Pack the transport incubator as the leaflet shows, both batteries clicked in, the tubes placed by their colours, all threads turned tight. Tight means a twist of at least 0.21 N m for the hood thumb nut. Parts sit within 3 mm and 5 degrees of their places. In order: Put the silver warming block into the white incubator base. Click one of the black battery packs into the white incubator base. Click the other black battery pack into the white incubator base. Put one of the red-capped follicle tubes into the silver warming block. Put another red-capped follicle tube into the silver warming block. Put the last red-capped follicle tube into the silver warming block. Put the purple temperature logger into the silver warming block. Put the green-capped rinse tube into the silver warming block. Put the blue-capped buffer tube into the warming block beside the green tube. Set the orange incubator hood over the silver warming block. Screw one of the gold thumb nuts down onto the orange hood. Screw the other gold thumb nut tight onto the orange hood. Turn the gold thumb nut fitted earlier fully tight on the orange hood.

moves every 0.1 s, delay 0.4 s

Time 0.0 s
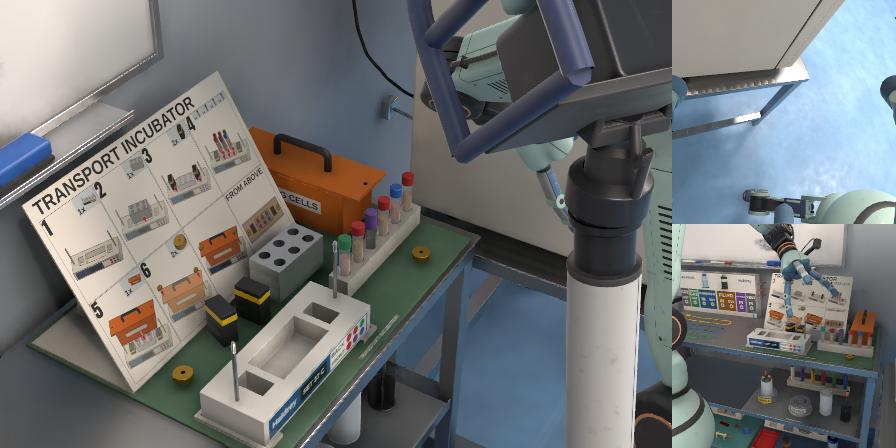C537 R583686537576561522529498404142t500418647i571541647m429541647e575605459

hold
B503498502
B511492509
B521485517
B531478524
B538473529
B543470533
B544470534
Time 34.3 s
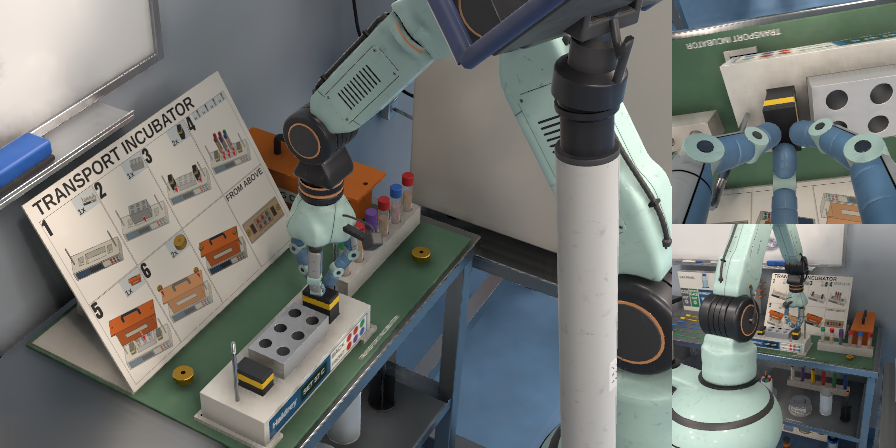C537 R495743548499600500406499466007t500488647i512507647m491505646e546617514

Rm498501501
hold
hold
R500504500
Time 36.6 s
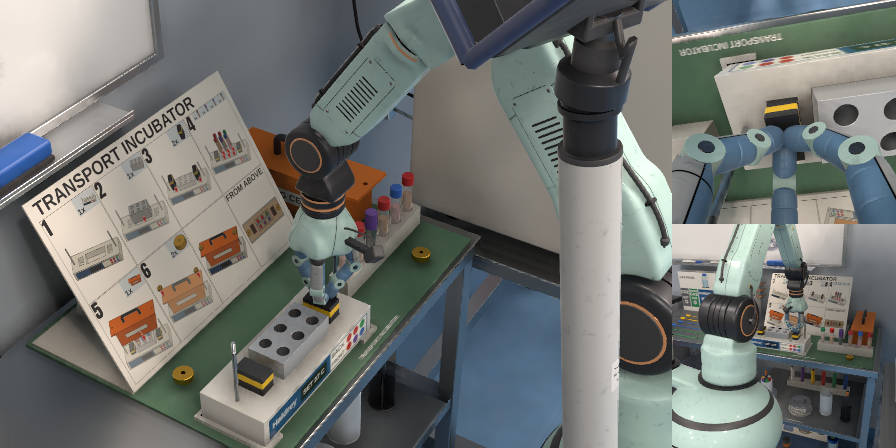C537 R496748548500600500406500466000t500492644i507504644m494504644e543620516

Ri490495494m509494494
Rt500508497i490494494m510494494
Ri489494494
Ri489494493m511493493
R497513500
R497514500
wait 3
R497500500t500508496
R498487501
R504478503502504502500t500503498i495497496m505497496
R510477506505509503500t500492501i505504501m494503501
R510485514506510503500t500485503i513508503m487508503
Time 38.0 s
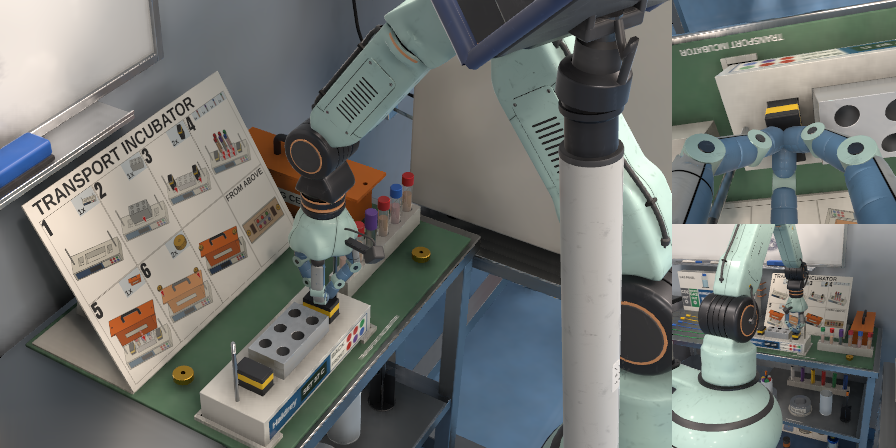C537 R496748548500600501406500466000t500493643i506503644m494503644e543620516

R505492522505507502500i513508503m487508503
R496494527505506502500
R490494529505507502500t500497500
R491496532505511500500
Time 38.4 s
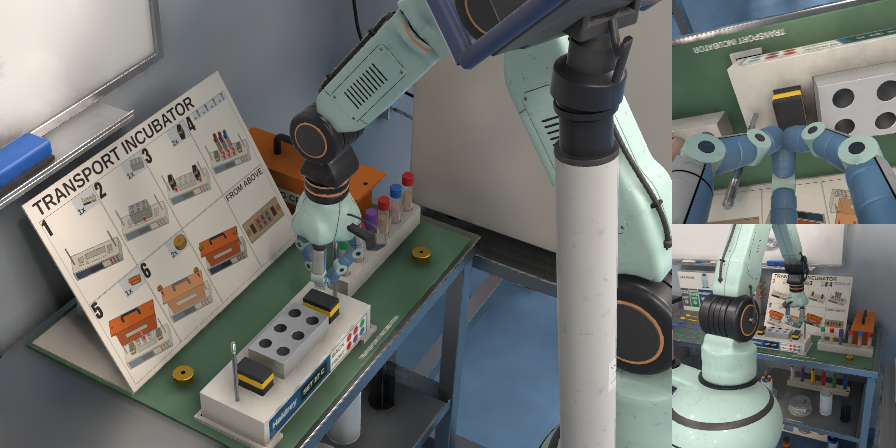C537 R498741550498600504404499472000t500491644i507504644m493504644e549616512

R497498533503515499500
R514495527499520499500
R529490522495524500500
R530486526493530501500
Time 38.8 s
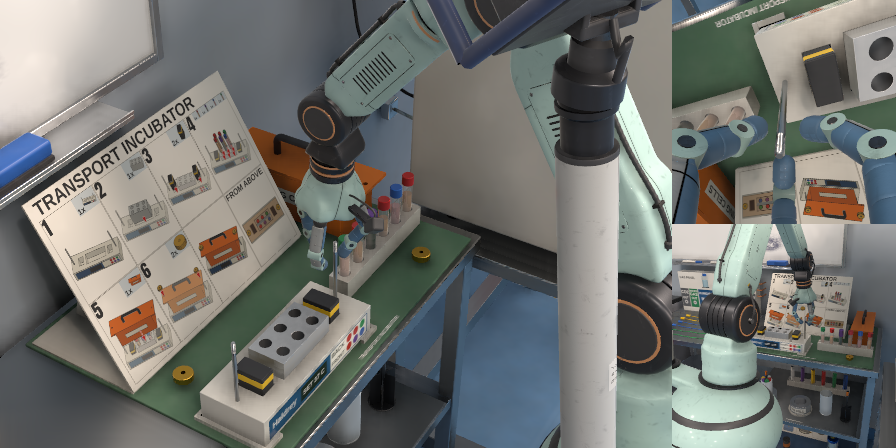C537 R496737563496599513401498485029t500477647i520511647m481511647e548617515

R524488531492533501500
R513499526493527501500
R506508516495518501500
R502508507498509501500
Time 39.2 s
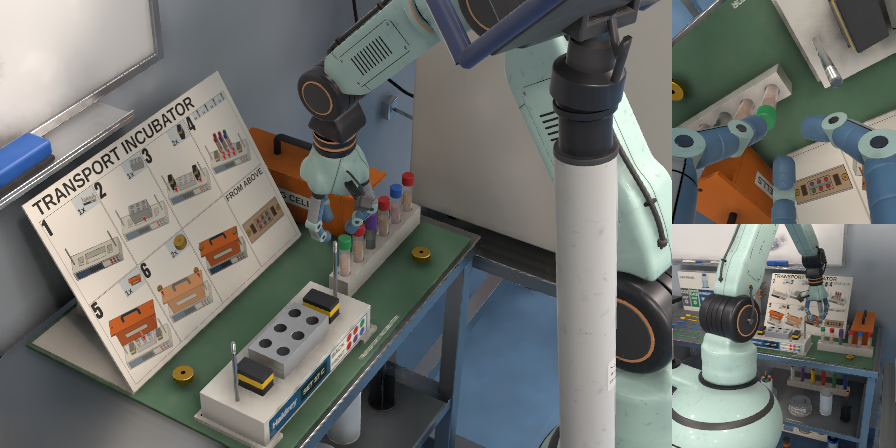C537 R502735573500599511401499512030t500477646i520511647m480511647e550617518

hold
hold
R500500499
R500501499
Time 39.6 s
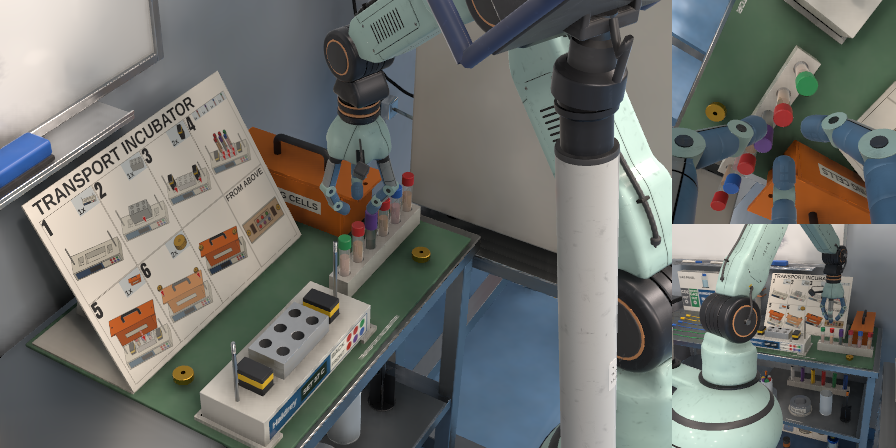C537 R509734583501600500413500550030t500477646i520511647m480512647e551621526

R500506499
R500512499
R499519500
R499524500
